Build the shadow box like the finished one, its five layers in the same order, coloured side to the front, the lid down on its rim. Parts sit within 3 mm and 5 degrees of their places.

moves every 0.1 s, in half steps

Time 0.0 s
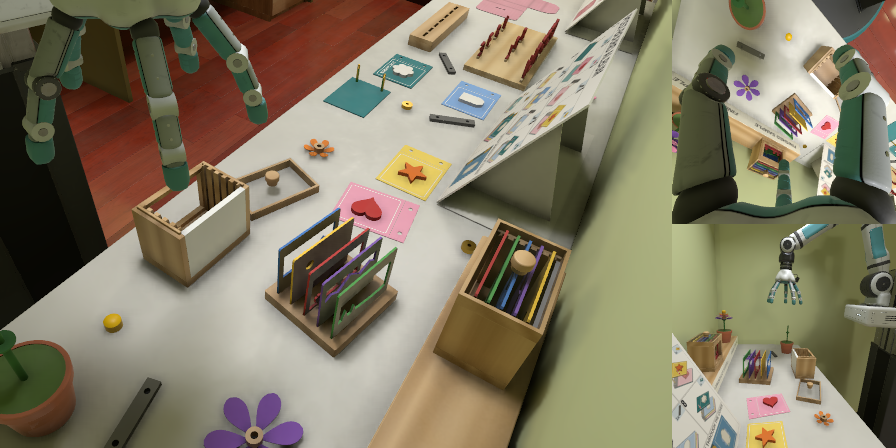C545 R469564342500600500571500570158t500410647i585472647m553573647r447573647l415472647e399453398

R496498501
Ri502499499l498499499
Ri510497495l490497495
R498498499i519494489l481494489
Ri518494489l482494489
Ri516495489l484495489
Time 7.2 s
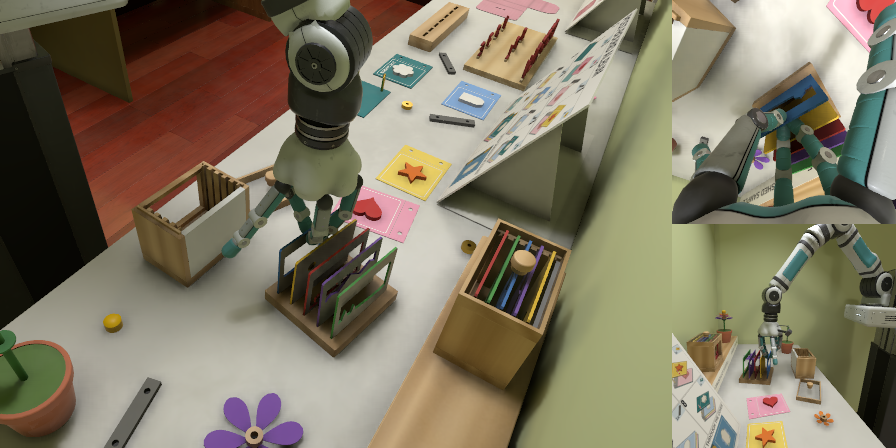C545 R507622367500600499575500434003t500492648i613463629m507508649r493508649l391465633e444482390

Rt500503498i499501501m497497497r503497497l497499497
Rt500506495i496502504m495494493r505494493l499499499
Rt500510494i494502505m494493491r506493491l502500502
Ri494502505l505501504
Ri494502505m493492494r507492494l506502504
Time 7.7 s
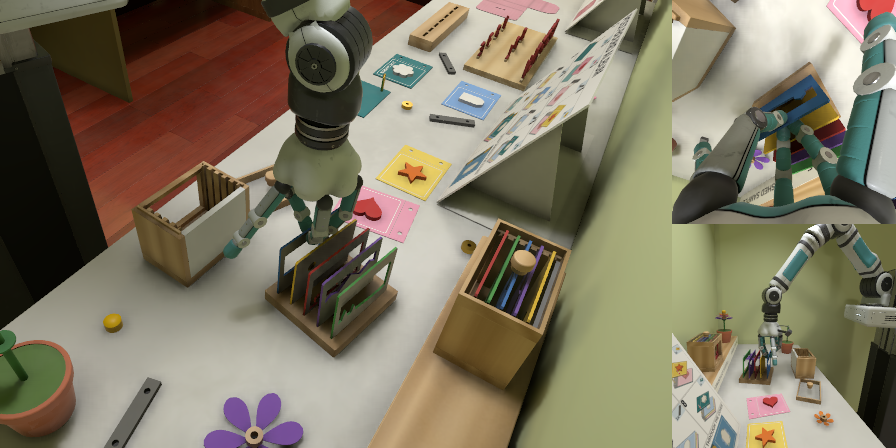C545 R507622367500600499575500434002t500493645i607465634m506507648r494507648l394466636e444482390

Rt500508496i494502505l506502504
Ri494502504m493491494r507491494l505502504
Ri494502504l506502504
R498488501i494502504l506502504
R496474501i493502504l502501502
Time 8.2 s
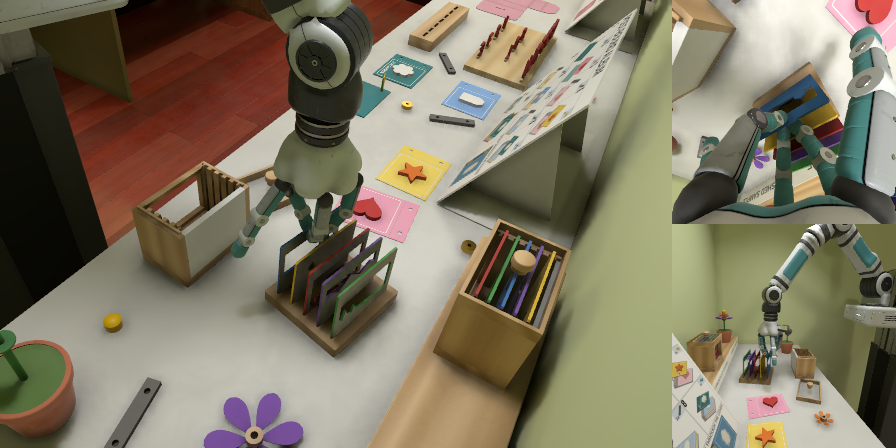C545 R507621367500600499575499434002t500493646i599468640m506508648r494508648l403469642e444481390

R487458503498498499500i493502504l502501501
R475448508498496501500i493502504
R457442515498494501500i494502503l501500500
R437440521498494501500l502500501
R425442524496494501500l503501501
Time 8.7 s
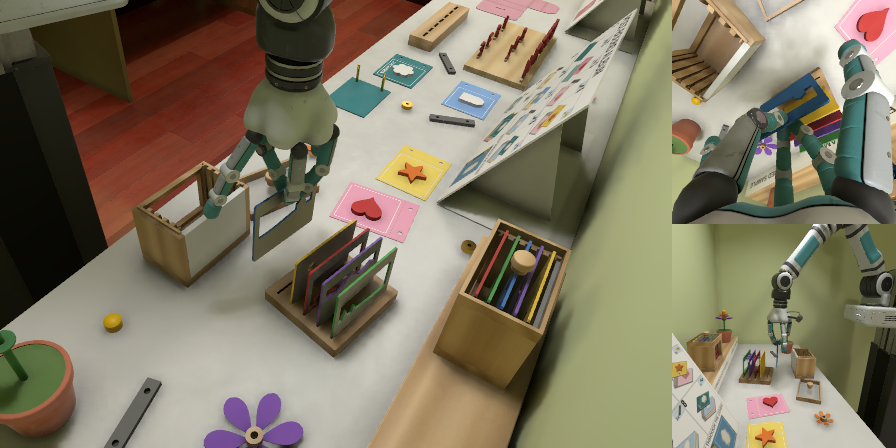C545 R496606370500600497578498437002t500493646i590471645m506508648r494508648l405469643e433470395

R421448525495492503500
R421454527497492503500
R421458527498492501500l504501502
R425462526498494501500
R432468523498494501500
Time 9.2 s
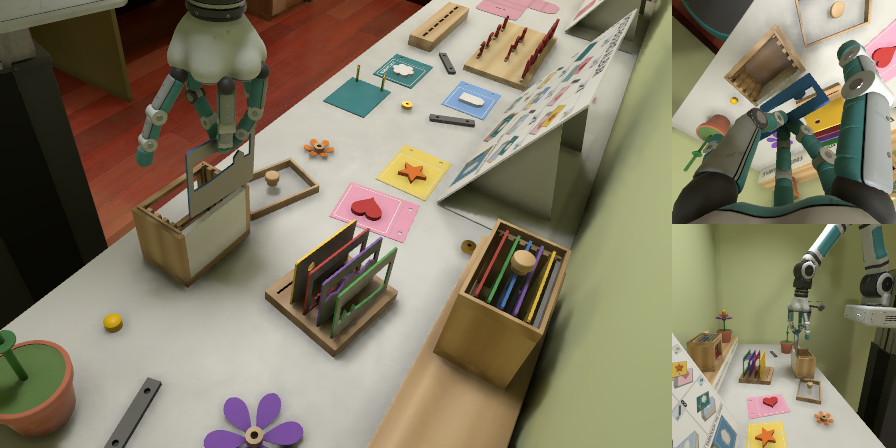C545 R475595378499600493582497443002t500493646i589471645m506508648r494508648l410471645e414456402

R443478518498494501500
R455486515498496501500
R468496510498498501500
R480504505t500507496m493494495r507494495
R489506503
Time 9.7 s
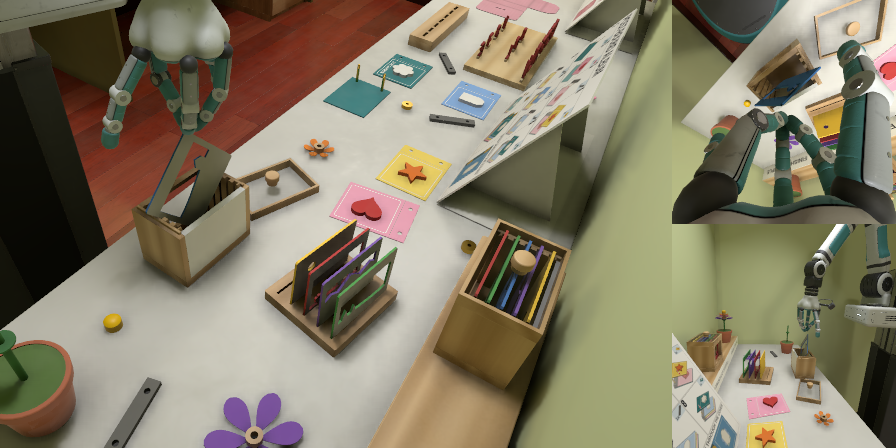C545 R466593381499600491584496445000t500495645i589471645m506505647r494505647l411471645e404453406

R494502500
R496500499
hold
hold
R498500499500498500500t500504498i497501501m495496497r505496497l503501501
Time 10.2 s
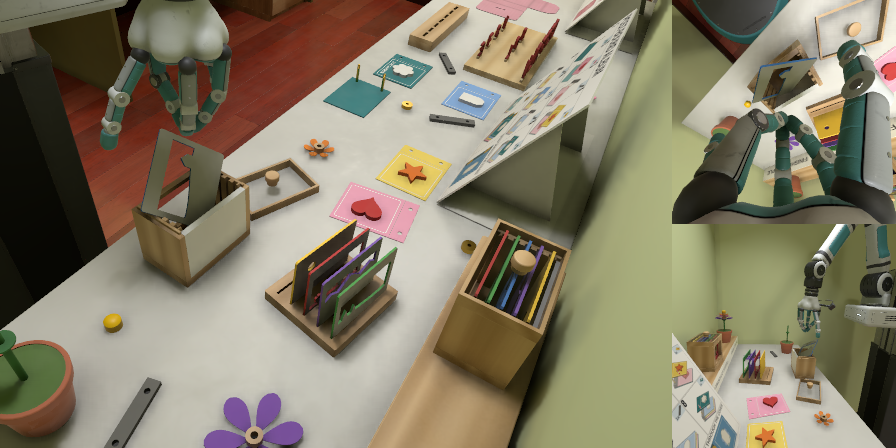C545 R466594381499600491584496445000t500495645i589471645m506505647r494505647l411471645e405453406

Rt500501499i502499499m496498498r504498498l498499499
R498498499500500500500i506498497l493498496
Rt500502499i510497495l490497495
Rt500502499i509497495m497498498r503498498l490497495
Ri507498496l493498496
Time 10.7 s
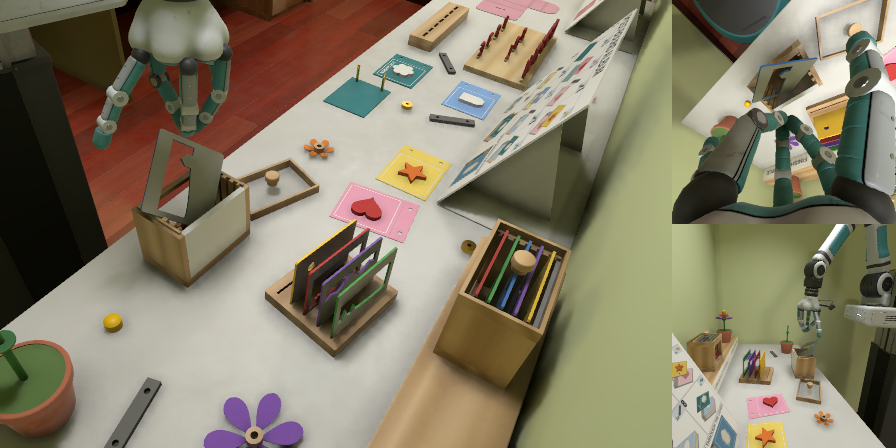C545 R466594381499600491584496446000t500494646i597468641m506506647r493506647l402468641e405453406

R494496498501498496500t500499500i507498496m499501499r501501499l493498496
R490494497504494493500t500492500i510497493m503506499r497506499l490497493
R483496493507490487500t500487501i512496491m505510500r495510500l489497492
R478500490510488484500t500488501i510497492l494498495
R474504489513488483500l495498496
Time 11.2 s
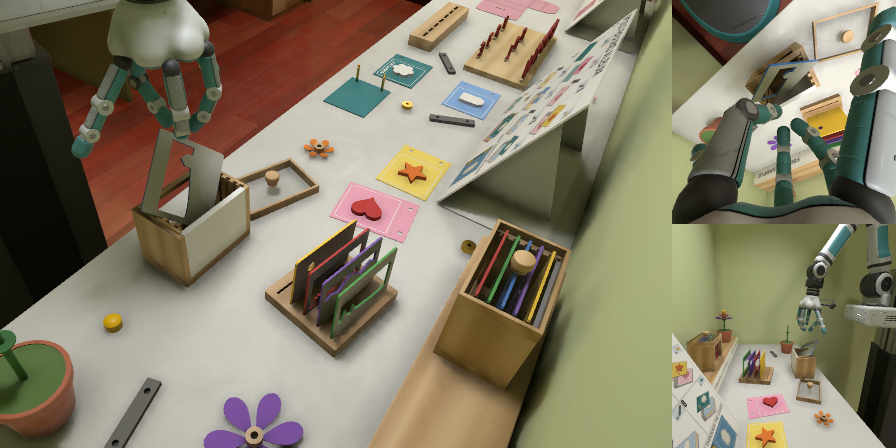C545 R463593379509600498587491452020t500481647i611464631m511514647r489514647l391465633e399451406

R474508489513486481500m502503500r498503500l496499496
R474510487513484481500l497499497
R474512487513486481500l497499497
R474512487515486481500
R475512485517484482500
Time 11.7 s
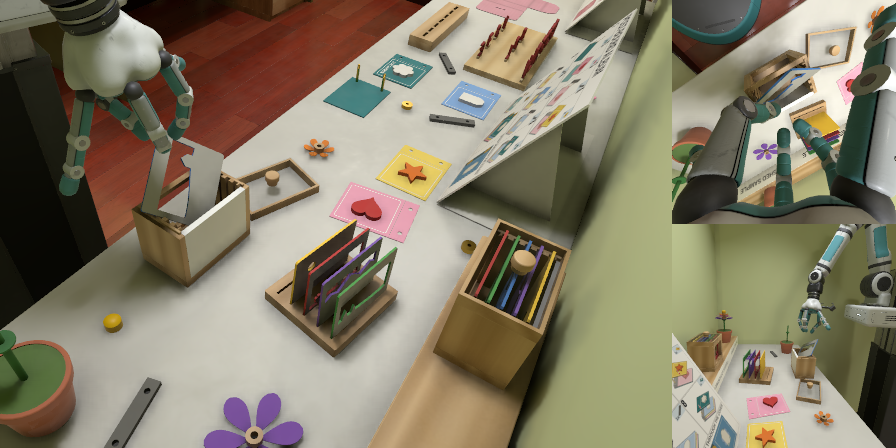C545 R457597376526596514590481462024t500480647i613464630m512516647r488516647l389464631e396451402

R475514485517482482500
R474516487519482482500
R476516488520482480500
R478518488517484482500
R481518493516486486500
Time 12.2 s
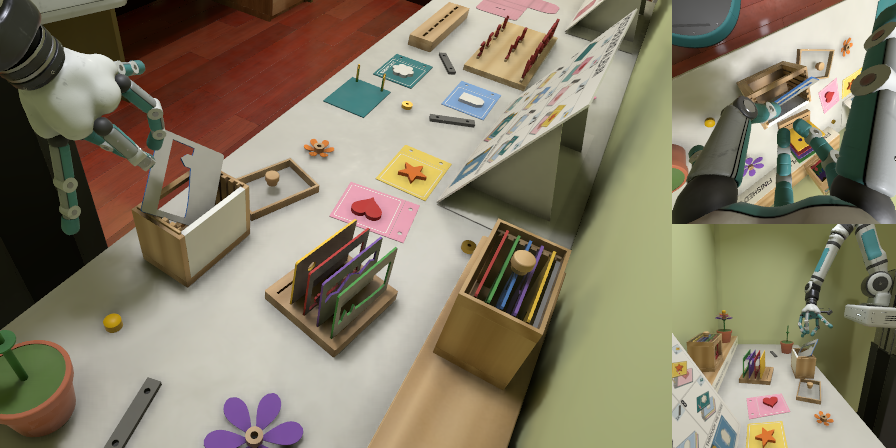C545 R452601374537587533592472471024t500480647i613464629m512516647r488516647l389464631e400455388

R488516497515488490500
R494514500510492492500
R499512504505494495500
R500510506
R500506506
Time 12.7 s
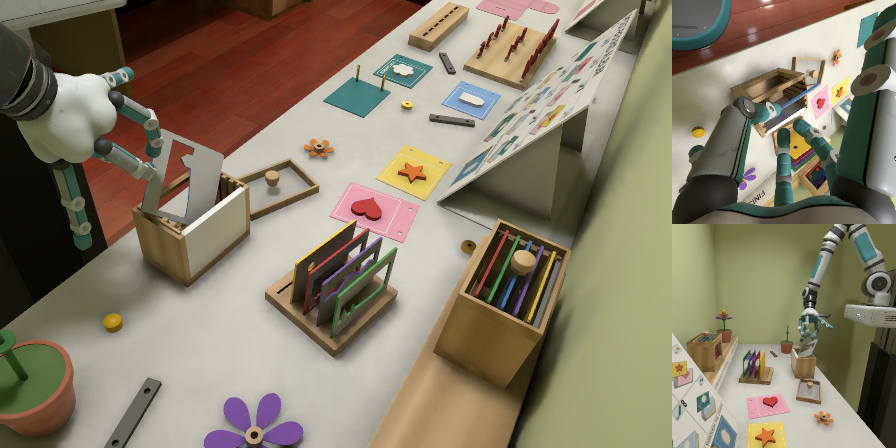C545 R451605374539581543592469475024t500480647i613464629m512516647r488516647l389464631e404460379

R499504504502500501500
hold
hold
hold
R499498502
hold
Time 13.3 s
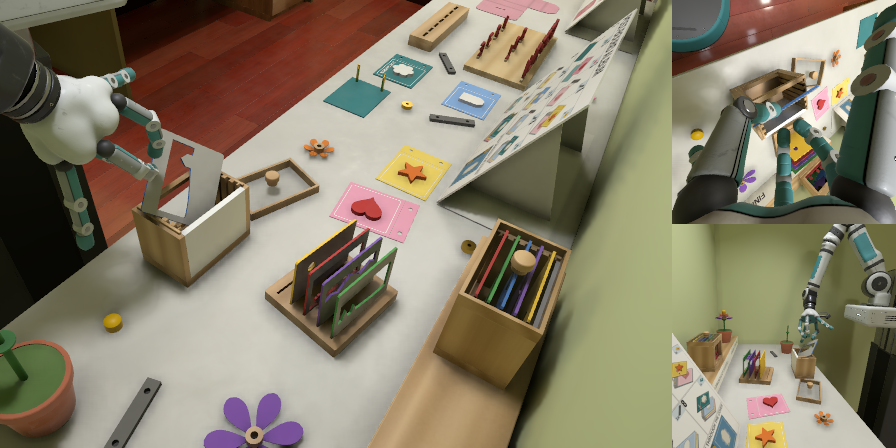C545 R451605375539581544592469475024t500480647i613464629m512516647r488516647l389464631e404460378

hold
R498500499
R497506503498500499500
R500514508
R503518511498502499500
R507520512
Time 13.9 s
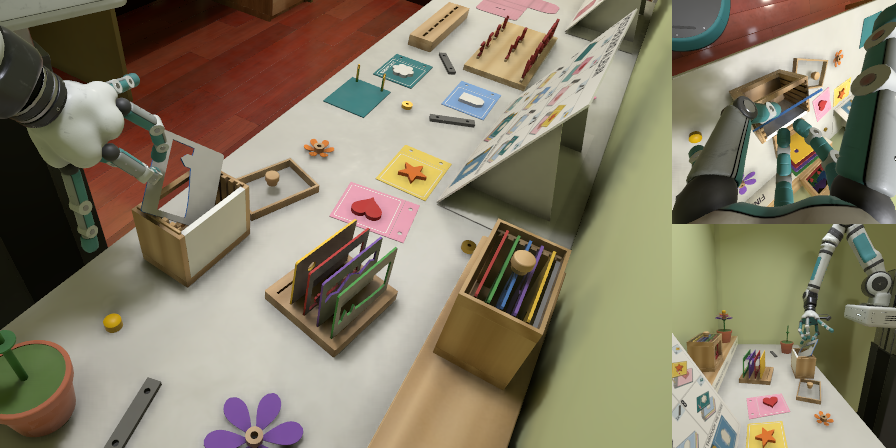C545 R452608376539581543592469475024t500480647i613464629m512516647r488516647l389464631e406462377

R510516511501500498500
R509512506
R505508505
R501506504
R499502502
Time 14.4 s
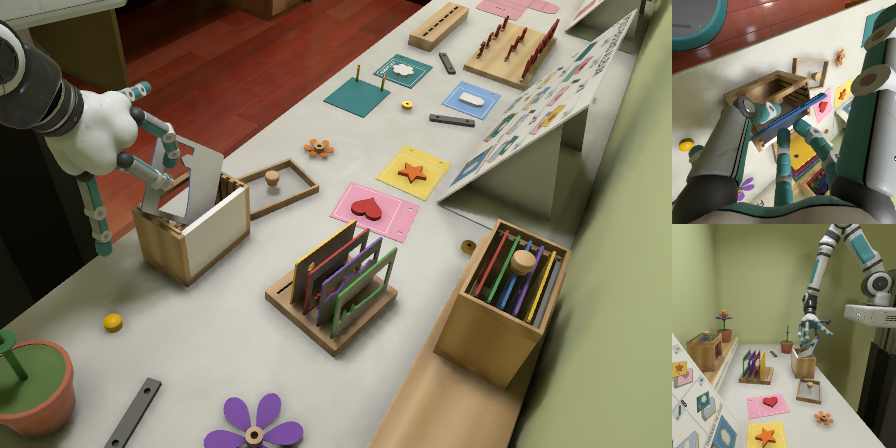C545 R454612378540581543591468475024t500480647i613464629m512516647r488516647l389464631e410464375

hold
hold
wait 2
Rt500504500m498497500r502497500l499499498
Rt500505500m497496500r503496500
Rt500505500m497496500r503496500
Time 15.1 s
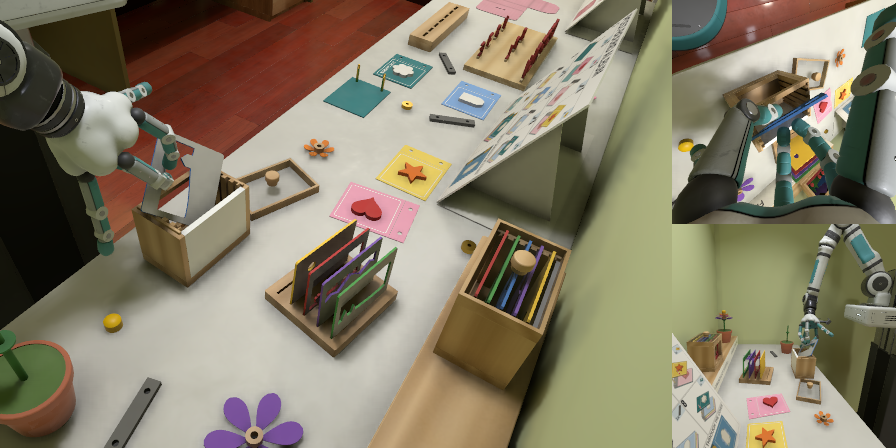C545 R454612378540581543591468475018t500484647i613464629m510514647r490514647l391464632e410464375

Rt500505500m497496500r503496500
Rt500505500m497496500r503496500
Rt500505500m497496500r503496500l496499496
Rt500505500m496495500r504496500
Rt500505500m496495500r504495500
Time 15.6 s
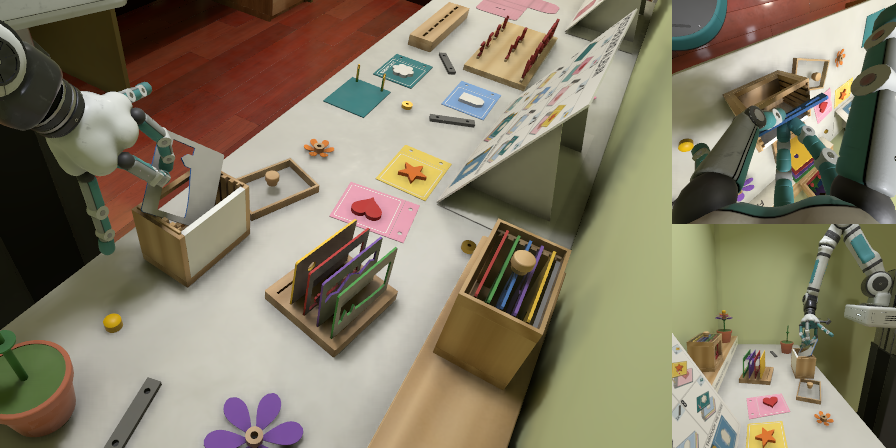C545 R454612378540581543591468475006t500490647i613464629m507509648r493509648l391464633e410464375

Rt500501499m497496500r505494501
Rt500503498m497497498r503497498
R498500501t500507495i498500501m495495495r504496495l497499498
Rt500512494i495501504m493493494r505494493l501501501
Rt500511494i494502505m493493494l504502504
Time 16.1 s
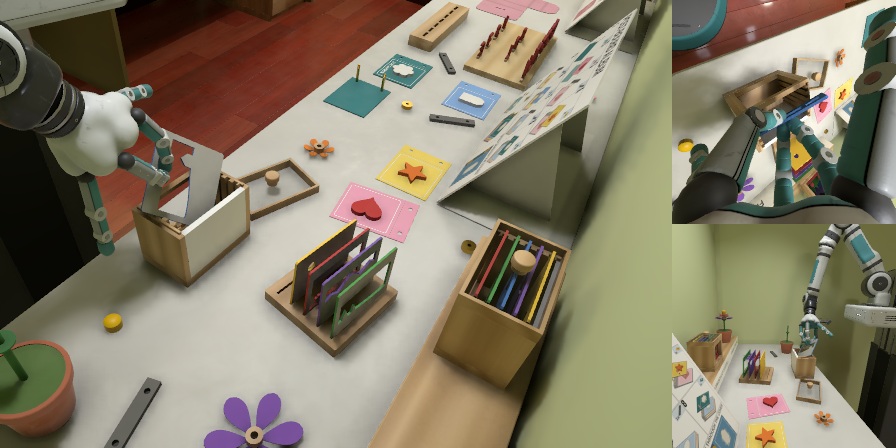C545 R454612378540581543591468475003t500491647i610464632m506508648r493508648l391465633e410464375

Ri494502505r506493494l506502505
Ri494502505m494492494l506502505
Ri494502505l506502504
Ri494502504
Ri494502504m495492495l502501501
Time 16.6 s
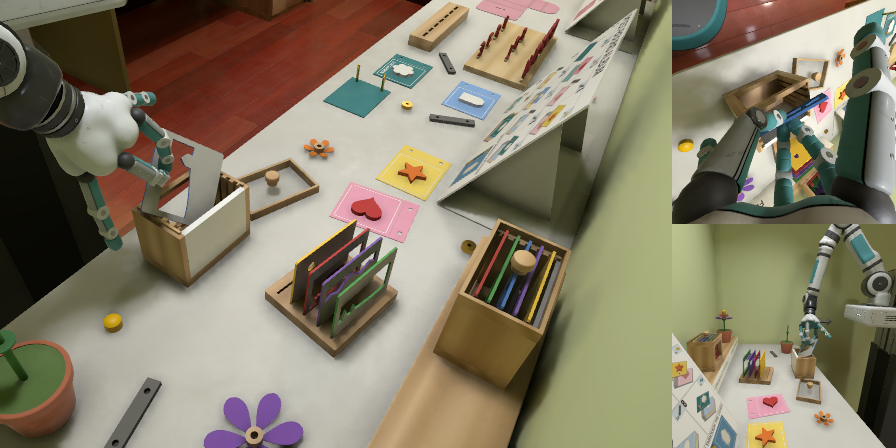C545 R454612378540581543591468474003t500491647i601467639m506508647r493508647l400468640e410464375

Ri494502504l505501503
Ri493502504l506502504
R498496501
R498494501
R498490501t500508495i496501502r507493495
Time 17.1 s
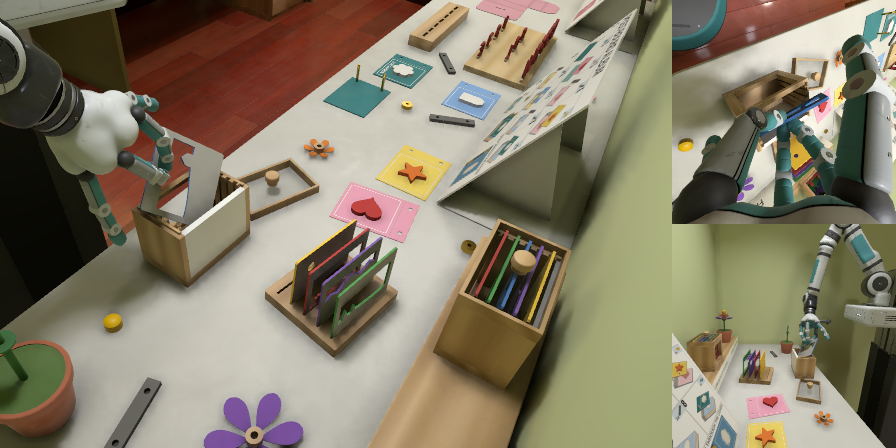C545 R454611378540581543591468474003t500492647i593469643m506508647r493508647l406469643e410464375

R496482501
R496476501
R498470499i497501501
R498464499
R498456499t500506497m494492494r507493494
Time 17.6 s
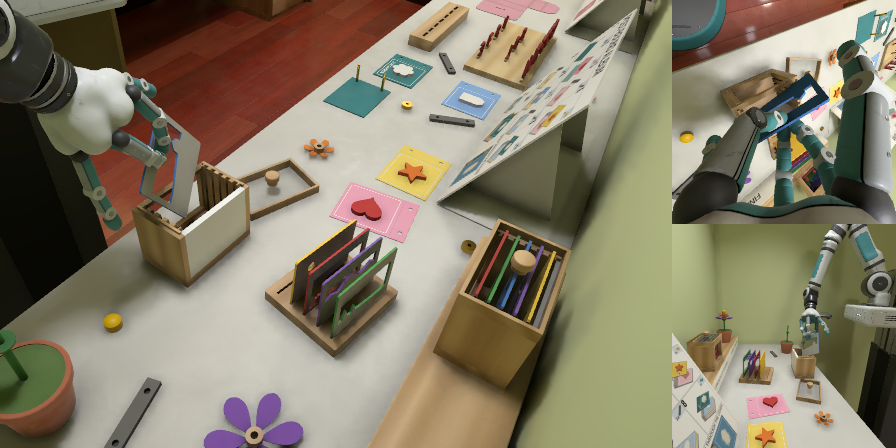C545 R454605378540581543591468474002t500493645i589471645m507507647r494508647l406470643e406460381

R498452499
R498450501
R498454501
R498464499
R498474499
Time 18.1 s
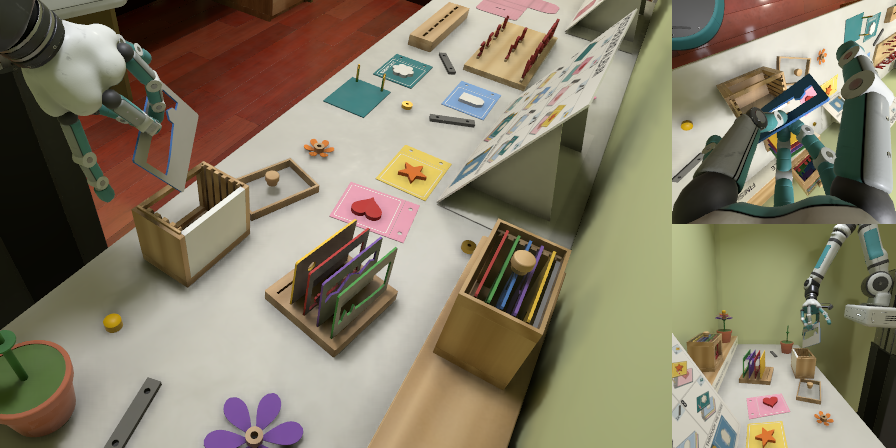C545 R454592378540581543591468475002t500493646i589471645m507507647r494508647l406470643e398454391

R498484499
R498492499
hold
hold
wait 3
R499498502498502501500
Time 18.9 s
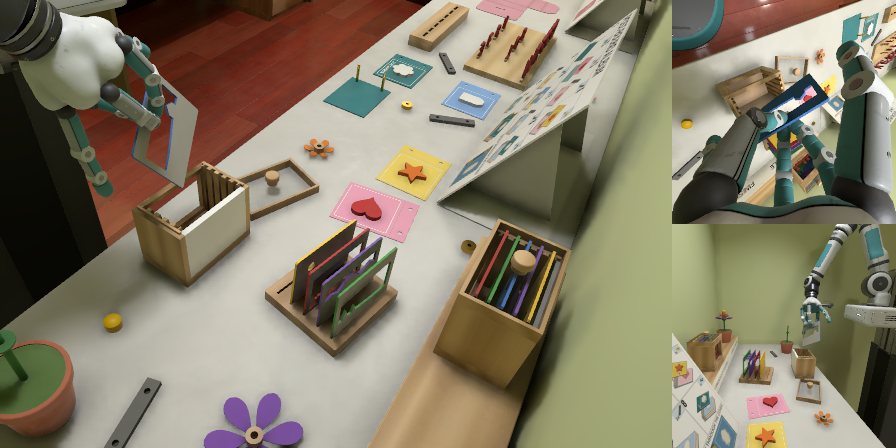C545 R454591378540581543591468475002t500493646i589471645m507507647r494508647l406470643e396453392

R501498502495504505500
R505500503490508508500m493493494r508493494
R509500504487512511500
R511500505484514514500
R513502506481516518500
